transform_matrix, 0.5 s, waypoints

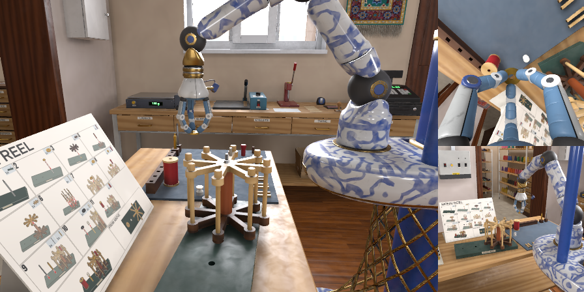R 562 17 199, 2 0 -100, -34 94 -1, 18, tips 0 -15 145, 16 9 146, -16 9 146. Base. Camera 419 904 405, 7 -96 -28, -100 -7 0
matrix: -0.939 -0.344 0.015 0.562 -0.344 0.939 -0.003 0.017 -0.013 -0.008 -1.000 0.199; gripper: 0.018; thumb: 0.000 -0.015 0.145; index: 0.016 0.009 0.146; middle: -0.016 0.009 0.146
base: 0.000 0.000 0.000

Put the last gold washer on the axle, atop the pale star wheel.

matrix: -0.942 -0.336 0.008 0.519 -0.336 0.942 -0.001 0.125 -0.007 -0.004 -1.000 0.232; gripper: 0.004; thumb: 0.000 -0.001 0.137; index: -0.004 -0.002 0.134; middle: 0.004 -0.002 0.134
